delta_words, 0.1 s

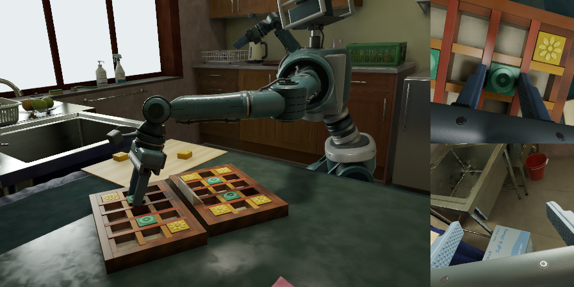R 103 40 1705, -85 51 10, 18 11 98, 110. L -200 343 715, -32 94 -14, -42 0 91, 42. Base. Camera 391, -1 30 95, 100 4 0

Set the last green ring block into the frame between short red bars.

R left 1 near 1 tipaway 0 L left 1 up 1 away 2 tipright 1 open 10 B500500500
